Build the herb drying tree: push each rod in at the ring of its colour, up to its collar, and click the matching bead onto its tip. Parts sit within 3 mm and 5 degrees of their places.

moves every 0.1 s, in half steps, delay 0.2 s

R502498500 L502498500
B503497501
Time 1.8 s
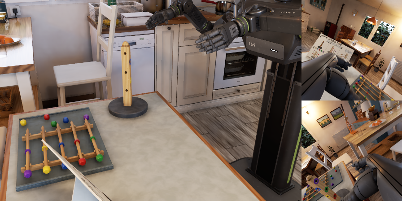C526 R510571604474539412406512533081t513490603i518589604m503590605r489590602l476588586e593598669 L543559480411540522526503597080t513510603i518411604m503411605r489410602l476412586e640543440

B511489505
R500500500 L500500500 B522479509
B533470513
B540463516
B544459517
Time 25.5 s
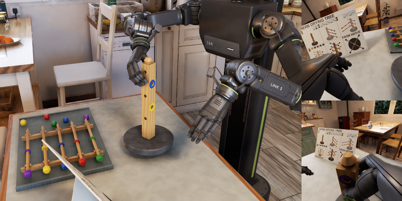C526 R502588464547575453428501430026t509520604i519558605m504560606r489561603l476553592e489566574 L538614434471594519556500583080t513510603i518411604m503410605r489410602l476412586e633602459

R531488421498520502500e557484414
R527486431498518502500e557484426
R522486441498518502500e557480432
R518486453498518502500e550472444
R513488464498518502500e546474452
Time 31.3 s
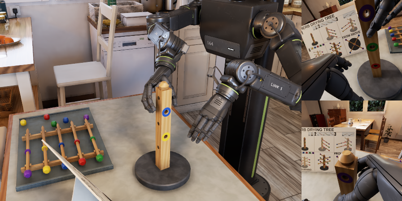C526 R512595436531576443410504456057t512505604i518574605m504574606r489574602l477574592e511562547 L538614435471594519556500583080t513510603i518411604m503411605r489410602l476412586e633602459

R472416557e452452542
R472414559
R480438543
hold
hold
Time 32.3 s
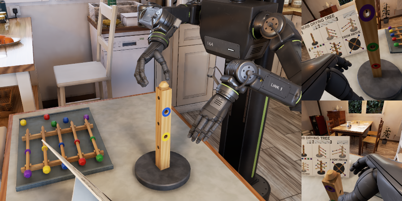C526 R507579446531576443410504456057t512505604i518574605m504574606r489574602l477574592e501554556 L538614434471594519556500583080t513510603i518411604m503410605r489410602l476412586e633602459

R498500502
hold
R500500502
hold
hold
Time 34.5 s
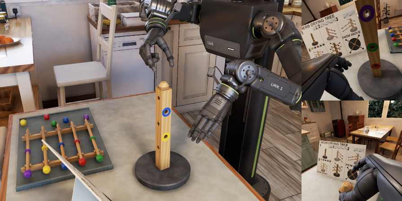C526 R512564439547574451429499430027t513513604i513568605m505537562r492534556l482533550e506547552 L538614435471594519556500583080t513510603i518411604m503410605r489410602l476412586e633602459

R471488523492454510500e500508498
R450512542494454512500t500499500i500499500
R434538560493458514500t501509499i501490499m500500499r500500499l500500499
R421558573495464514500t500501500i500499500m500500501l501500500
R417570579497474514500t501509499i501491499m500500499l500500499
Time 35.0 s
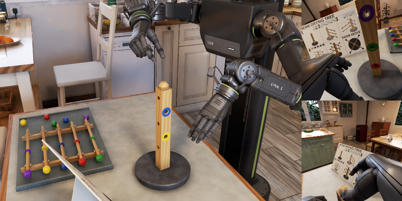C526 R504563445556575465457490410022t513515604i513563605m505537562r492534556l482533550e504550553 L538614435471594519556500583080t513510603i518411604m503410605r489410602l476412586e633602460

R419576579500480512500t499497500i499504500m500500501l500500501
R423580579499484514500
R423582577499484514500
R423584577501486518500
R425586577501486520500e476536541
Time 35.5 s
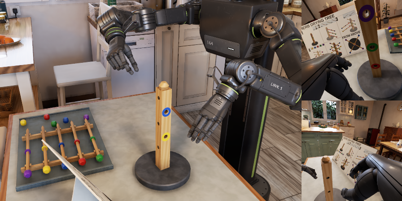C526 R486580461553580472473485405021t512517604i512562605m505537563r492534555l482533550e495562564 L538613435471594519556500583080t513510603i518411604m503410605r489410602l476412586e633601460

R427586575501486524500
R429586575503484528500
R431588571503482534500
R435588570503482538500
R442586564502480542500
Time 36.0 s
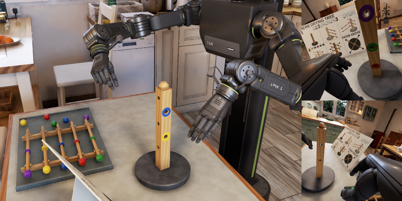C526 R469600477540589479487483402022t512516604i512563605m505537563r492534555l482533550e490570574 L538613435471594519556500583080t513510603i518411604m503410605r489410602l476412586e633602459

R450582560502482544500
R456576552502482544500
R462570547502482544500
R468566543502482544500e493518530
R475560537502484546500
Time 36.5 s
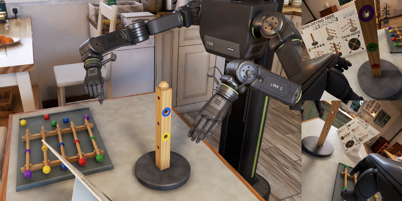C526 R457618489512598484507483402022t512516604i512563605m505537563r492534555l482533550e488577581 L538613435471594519556500583080t513510603i518411604m503411605r489410602l476412586e633602459

R477558535502484546500
R481556531502484544500
R483554529502484544500
R485552527502484544500
R487550526502484546500
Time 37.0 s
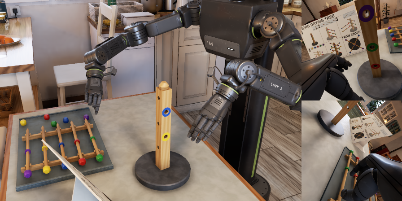C526 R450632496480597485524490404022t512516604i512563605m505537563r492534555l482533550e487581589 L538613435471594519556500583080t513510603i518411604m503411605r489410602l476412586e633602459

R491548524500484546500
R493538518501488536500
R498522510499492522500
hold
hold
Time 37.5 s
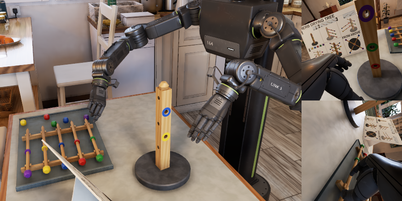C526 R447641500454587482536500407022t512516604i512563605m505537563r492534555l482533550e487585595 L538613435471594519556500583080t513510603i518411604m503410605r489410602l476412586e633602459

hold
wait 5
R498508498t500505500i500496500
R492520494
R488528492
R490528494t500503500i500496500
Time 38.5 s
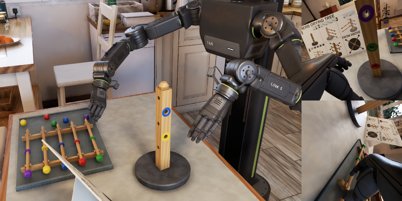C526 R446642500453586482536500407019t512518604i512561605m505537563r492534555l482533550e487586594 L538613435471594519556500583080t513510603i518411604m503410605r489410602l476412586e633602459

R492522496t500503500i500496500
R494514498i500496500
R496508500t500503500i500496500
Rt500503500i500496500
R502500502t500503500i500496500
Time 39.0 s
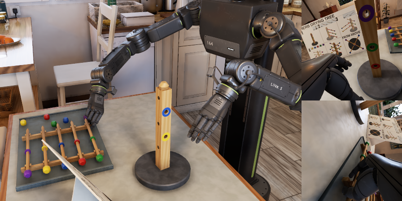C526 R444647498453587482536500407012t513523604i513556605m505537563r492534555l482533550e489589589 L538613435471594519556500583080t513510603i518411604m503411605r489410602l476412586e633602459

Rt500503500i500496500
Rt500503500i500496500
Rt500503500i501496500
Rt500503500i501495500
Rt500503500i500501500
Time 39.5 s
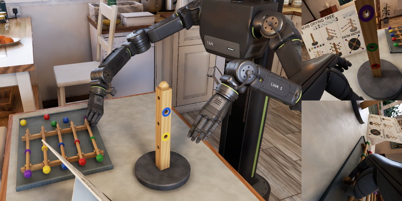C526 R444648498453586482536500407005t513527604i513551605m505537563r492534555l482533550e490589589 L538613435471594519556500583080t513510603i518411604m503410605r489410602l476412586e633602459

R508498508t500504501i500501500
R512498512t500504500
R519498521t500505500
R525498525t500506500e489490534
R531498533t500503500i500497499
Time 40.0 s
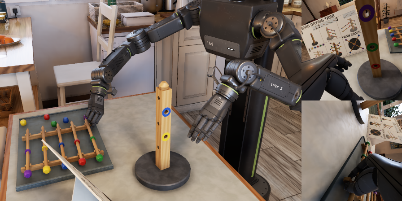C526 R445648499453586482536500407001t513531605i513552606m505537563r492534555l482533550e489589592 L538614435471594519556500583080t513510603i518411604m503411605r489410602l476412586e633602459

R537498539t501512495i502482494m500500498r500500499l500500499
R540498542t503525486i505471486m500500497r500500497l500500498
R542498542t505531480i507467480l501500498
R542498542i507470481m500500497l501500498
R542500544t501498502i500500502m500500502r500500503l500500501
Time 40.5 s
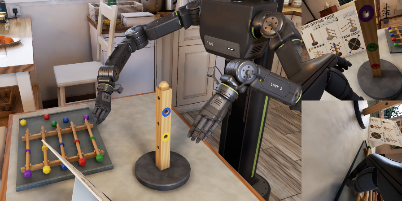C526 R452648506453586482536500407000t513539603i514545604m505537561r492534553l482533549e486586603 L538613435471594519556500583080t513510603i518411604m503410605r489410602l476412586e633602459

R542500544t503496502i499501502
R542500542t504492504i499507504
R537498537t505499500i500501500m500499500r500500499
R533500531i501500500m500500498r500500498l500500498
R525498525m500500497r500500497
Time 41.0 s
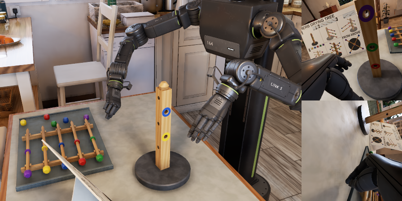C526 R461648515453586482536500407000t507540602i515539604m505537562r492534556l482533550e487587615 L538613435471594519556500583080t513510603i518411604m503411605r489410602l476412586e633602459

R519498519i501502501
Rm500500498r500500498l500501498
R506500506m500500498r500501498
Rt503499500
hold
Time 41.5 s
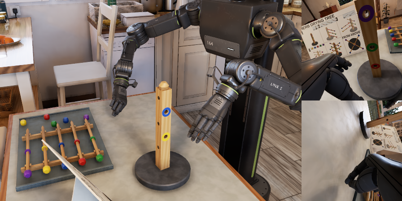C526 R465648520453586482536500407000t508541602i516539604m505537559r492534552l482533547e487587619 L538613435471594519556500583080t513510603i518411604m503410605r489410602l476412586e633602459

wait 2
R496476494496510498500t503499501i501503501
R491456486490518496500t502491502i500509503m500500501r500500501l501500501
R485456475484528491500t502477503i499523504m500500503r500500502l500500501
R481472471478534489500t502467502i500531503m500500505r499500503
R479488467476538489500t502473501i499525500l500500501
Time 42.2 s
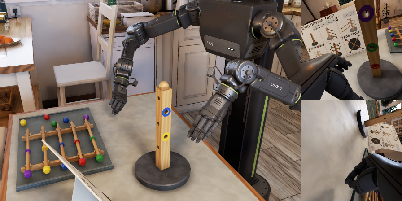C526 R464643518453587482530496405000t508538602i517542605m505537558r492535551l482534547e487587619 L538613435471594519556500583080t513510603i518411604m503411605r489410602l476412586e633602459

R477494469476540489500i498516498l500500501
R477496467476540489500t502494500r500500501l500500501
R477496467476540489500l500500501
R477498467476540489500t501500500i499502498
R477498467476540489500i499500499r500499501
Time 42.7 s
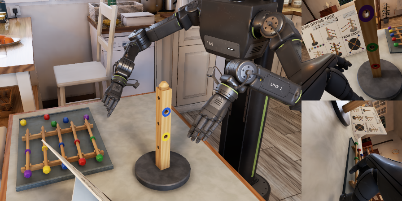C526 R459641511456588480501478402034t511507604i514570607m505537562r491535554l482534548e491597614 L538613435471594519556500583080t513510603i518411604m503411605r489410602l476412586e633602459

R477498469476540489500
R477496469476540491500t501501501i499499500
R477496469476540491500
R477498467476540491500e536540447
R479498467476540489500e536534441
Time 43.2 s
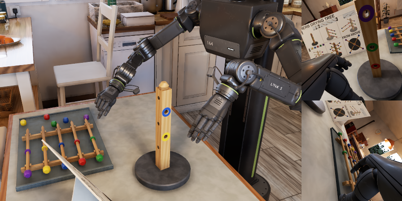C526 R454640503458588478470463412034t512507604i513571606m505537562r491534555l482534549e498608605 L538613435471594519556500583080t513510603i518411604m503411605r489410602l476412586e633602459

R479498467476540489500e536530437
R477496467476540489500e539526433
R477496467476540491500e539522431
R479498467476540491500e539514427
R481498469478538491500
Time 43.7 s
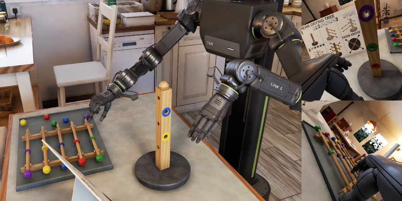C526 R449640495459588475442454433033t513508605i513570606m505537562r491534555l482534549e506614592 L538614435471594519556500583080t513510603i518411604m503410605r489410602l476412586e633602459

R489498480484528493500
R494496490
hold
R500498502
hold
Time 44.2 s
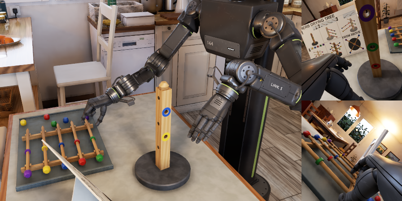C526 R446640490458587473427450453033t513508605i513570606m505537562r491534555l482534549e511615583 L538614434471594519556500583080t513510603i518411604m503410605r489410602l476412586e633602459

Rt508489500i505501500m500495503r501496503l502497503
Rt520477496m500499507r500500508l501500506
Rt519472492m499505512r499503511l500502509
Rt519476488m499506512r499504512l498502510
Rt520486488m499508512r499506511l498503510
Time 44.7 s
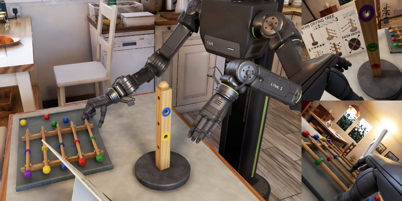C526 R446640490458587473427450453053t528488602i517571606m505535569r491533562l483533554e511615583 L538614435471594519556500583080t513510603i518411604m503411605r489410602l476412586e633602459

Rt517494491m500509511r499507511l498505509
Rt517499492m500511511r499509511l499507509
Rt518500490m500512510r499510510l500508509
Rt516501491m500510508r500509509l501509508
Rt515503491m500508507r500507507l500510507
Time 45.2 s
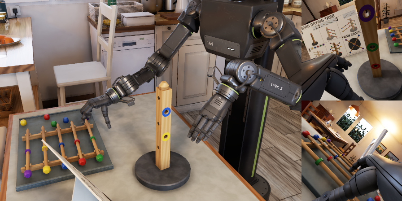C526 R446640490458587473427450453072t555476588i518571606m504550588r490544580l480540569e511615583 L538614435471594519556500583080t513510603i518411604m503411605r489410602l476412586e633602459

Rt517504488m500505506r500505506l499511506
Rt516505486m500504505r500504506l498512505
Rt514504486m499504505r500504505l498513504
Rt513503484m499504505r500504505l498514503
Rt502500498m500496504r500491502l498502503
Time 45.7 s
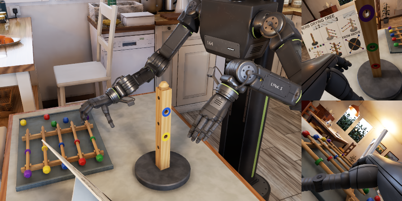C526 R446640490458587473427450453070t581483570i518571606m504560597r490553591l478557579e511615583 L538614435471594519556500583080t513510603i518411604m503410605r489410602l476412586e633602459

Rt507503490m500505504r500503505l501494504
Rt510505481m500507504r500506505l503494504
Rt511505481m500509504r500512505l503500503
Rt508507483m500505502r500509504l499514501
Rt506507483r500507504l497516500
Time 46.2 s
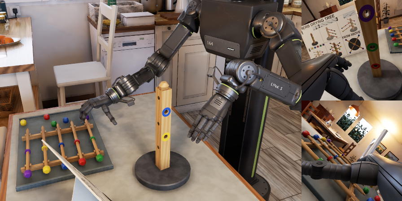C526 R446640490458587473427450453065t595492551i518571606m503567604r490558598l479558585e511615583 L538614435471594519556500583080t513510603i518411604m503411605r489410602l476412586e633602459

Rt505506481r500505503l497516499
Rt504506485l497513498
Rl498510498
Rt501501496l498508499
Rl498507499
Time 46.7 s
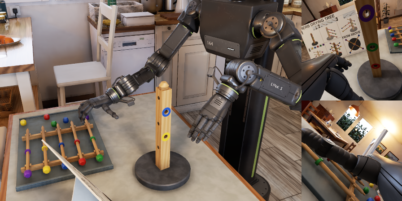C526 R446640490458587473427450453055t603503529i518571606m504569605r490566602l476581584e511615583 L538614435471594519556500583080t513510603i518411604m503411605r489410602l476412586e633602459

Rl498506499
Rl498506498
Rl498506498
R500502502l499506497
R498518502l499506497
R494536500l498506496
R494546500
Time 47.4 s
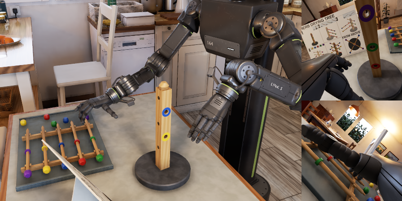C526 R445640490458587473427450453052t603505529i518571606m504569605r490566602l472594580e511615583 L538614435471594519556500583080t513510603i518411604m503411605r489410602l476412586e633602459

R494546500
R498538502
R502530504
R508518508
R512508512
